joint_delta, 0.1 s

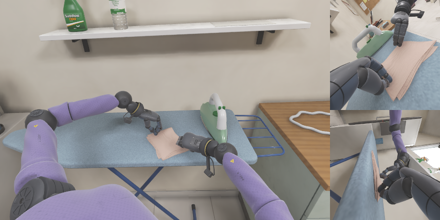R joints 95 -11 -85 50 -40 29 74, 596 260 900, 42 65 -64, -48 75 45, 0, tips 17 37 104, 26 42 107, 7 43 107. L joints -41 102 57 99 110 -49 -20, 568 410 902, 8 -4 -100, -82 57 -9, 0, tips 17 -40 102, 26 -43 106, 7 -43 106. Torso joints 184. Camera 143 -130 1420, 58 63 -51, 72 -70 -5

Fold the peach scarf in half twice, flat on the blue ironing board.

R499500499499499500500500t501510496i500491495m500495497 L495500497495504506491500t504472483i500522484m500512493
